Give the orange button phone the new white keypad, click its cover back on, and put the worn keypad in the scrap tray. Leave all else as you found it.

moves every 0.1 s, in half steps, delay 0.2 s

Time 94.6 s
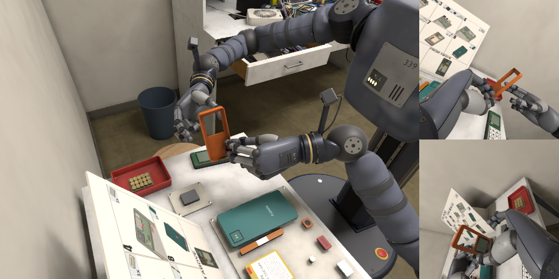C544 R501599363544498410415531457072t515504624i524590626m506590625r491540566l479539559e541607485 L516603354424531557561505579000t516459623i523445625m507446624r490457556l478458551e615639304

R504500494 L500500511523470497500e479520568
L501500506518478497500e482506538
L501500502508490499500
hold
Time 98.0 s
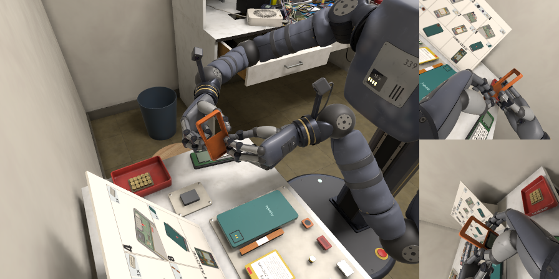C544 R506598355550493414417526450050t515515624i523580625m506579625r490540563l479539557e540612478 L516603356414525544542490590000t516459623i523445625m507446624r490457556l478458551e611644318

Rr500500497l500500498
Lt500495498i499502499m500502499
Rm500492499r500501497l500501498 Lt500501500i500501500m500501500
Lt500501500i500499500m500498500
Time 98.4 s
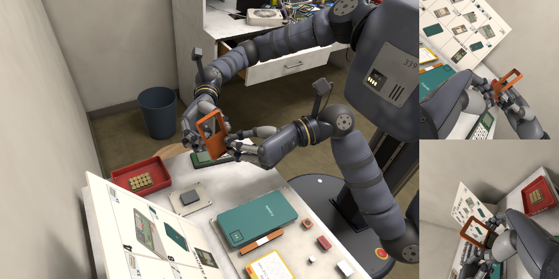C544 R506598355550493414417526450049t515515624i523579625m506579625r490540559l479540554e540612478 L516603356414525544542490590000t516459623i523445625m507446624r490457556l478458551e611644318

Lt500502500i500497500m500497500
Rr499501499l500501499 Lt500503500i500496500m500496500
Lt500509500i500492500m500492500r500501502l500501501
Lt499518501i500485500m500484501r500500504l501502505
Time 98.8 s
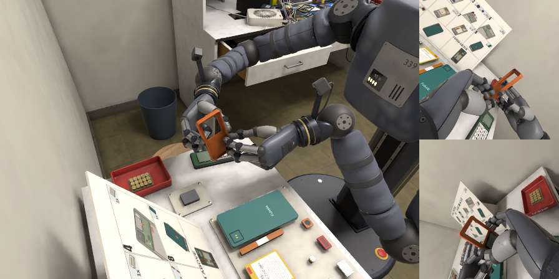C544 R506598355550493414417526450049t515515624i523579625m506579625r490541557l479541552e540612478 L516603356414525544542490590005t516462623i523442625m507443624r490457556l478458551e611643318

Rr500501499l500501499 Li500486500r500501503l500501503
Lm500491501r500502506l501502503
Ll501502503
Lt500502500r499499503
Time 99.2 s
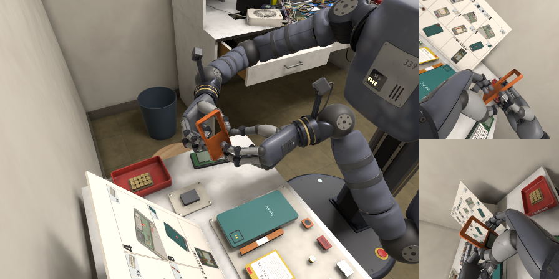C544 R506598355550493414417526450049t515515624i523579625m506579625r490542556l478542551e540612478 L516603356414525544542490590037t515479624i523427625m507427625r490459561l478460555e611643318

Lr500500502l500500502
Lr500500502
Ll500500501
Ll500500501
Ll500500501
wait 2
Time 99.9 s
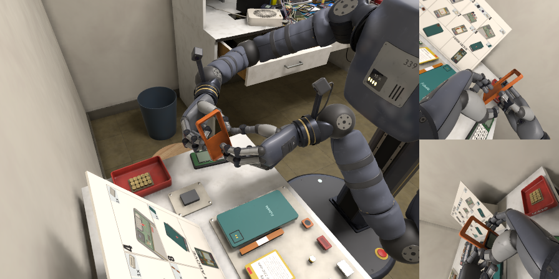C544 R506598355550493414417526450049t515515624i523579625m506579625r490542556l478542551e540612478 L516603356414525544542490590039t515480624i524426625m507426625r490459565l478461559e611643318

L503500497
L507498491
L513496479
L521496467
R500498500501494508500 L529496457e529498461
R498498501504486520500 L536494447e536494452
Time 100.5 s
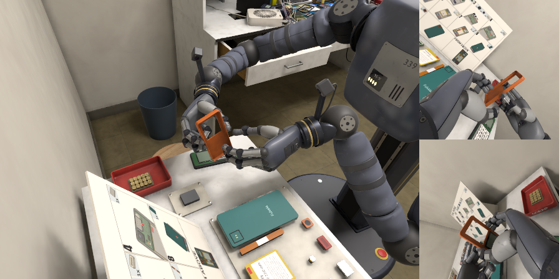C544 R506598355550493414417526450049t515515624i523579625m506579625r490542556l478542551e540612478 L518602353414525544542490590039t515480624i524426625m507426625r490459566l478461559e614644314

R497498503507482527500 L535492446e540492452
R495498509509480531500 L533492451e539492459
R497498512509478531500 L527496462e534492468
R496500517508478529500 L519496474e525492476
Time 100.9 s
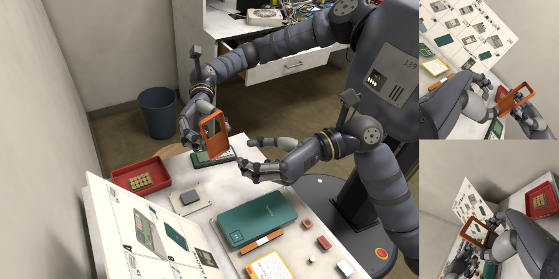C544 R506598356559505419420515442049t515515624i523579625m506579625r490542556l478542551e539613474 L525601342414525544542489590039t515480624i524426625m507426625r490459566l478461559e623642304

R495502519506480530500 L511498484
R498504520507480532500
R499506518509478531500
R499508518509478531500 L500498500
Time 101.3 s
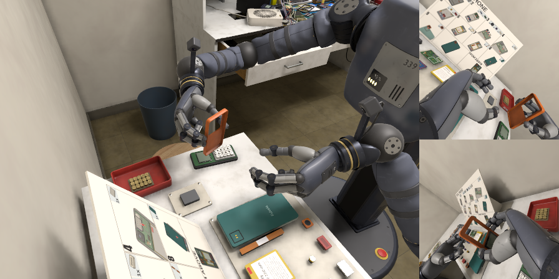C544 R505600360568524431428501430049t515515624i523579625m506579625r490542556l478542551e537611471 L529600337414525544543489590039t515480624i524426625m507426625r490459566l478461559e627641301

R499510518508480529500
R500510515508480529500
R501512513509478531500
R501512513507478532500
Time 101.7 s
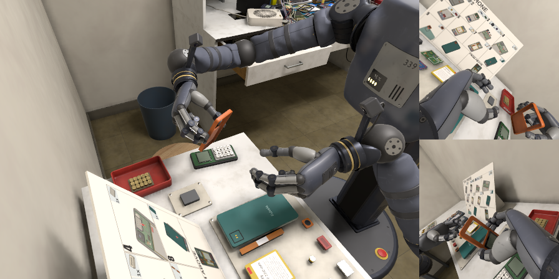C544 R505602365570544444441490420049t515515624i523579625m506579625r490542556l478542551e534607469 L529600337414525544542489590039t515480624i524426625m507426625r490459566l478461559e626641301

R503514512507480532500t500515498i500493500m499492498r500501500
R505514511509480531500
R504516509508478529500
R503516507508478529500e491480495
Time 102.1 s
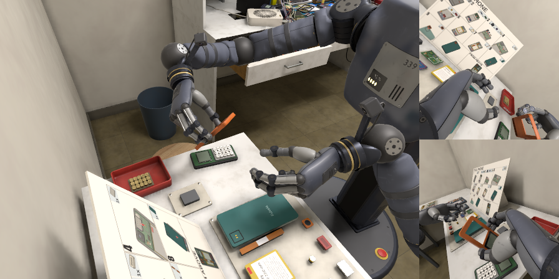C544 R505606368564564458458483411049t515515624i524579625m506579625r490543556l478542551e532604467 L529600337414525544542490590039t515480624i524426625m507426625r490459566l478461559e626641301

R505518507509480531500
R505518507509480531500
R505520507509480531500
R504518505507478532500
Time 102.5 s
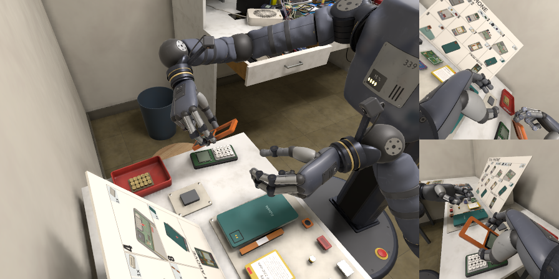C544 R506611370553580472478482404049t515515624i524579626m506579625r490543556l478542551e531601465 L529600337414525544542490590039t515480624i524426625m507426625r490459566l478461559e626641301

R505520502506478530500
R507520501508480529500
R504520500509480531500
R504520500509478531500
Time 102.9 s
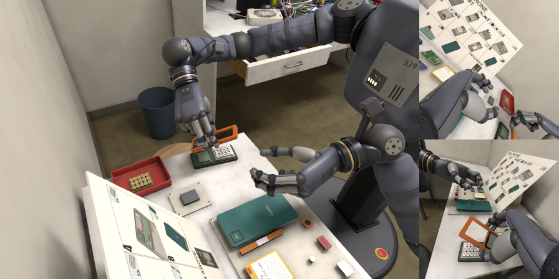C544 R506616371537592485498484401049t515515624i524579626m506579625r490543556l478542551e530599464 L529600337414525544542490590039t515480624i524426625m507426625r490459566l478461559e626641301

R506522499508478529500
R504524500506480530500
R504520498506480530500
R504516498508482529500
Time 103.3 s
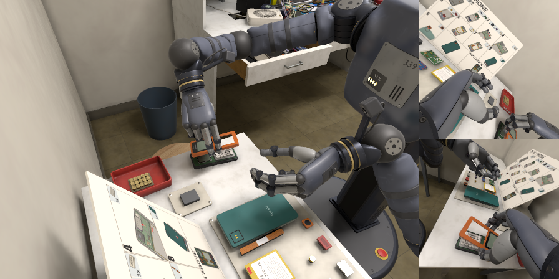C544 R507621372516599495517492402049t515515624i524579626m506579625r490543556l478542551e529598463 L529600337414525544542490590039t515480624i524426625m507426625r490459566l478461559e626641301

R504512498507486521500
R503504501502494510500
R501502502
R500500500500500500500
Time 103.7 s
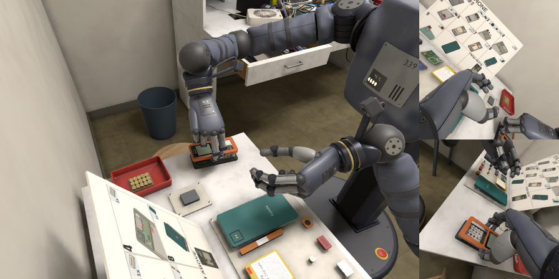C544 R507624372498600500529501404049t515515624i524579626m506579625r490543556l478542551e529597463 L529600337414525544542490590039t515480624i524426625m507426625r490459566l478461559e626641301

hold
hold
hold
R502512499499500498500
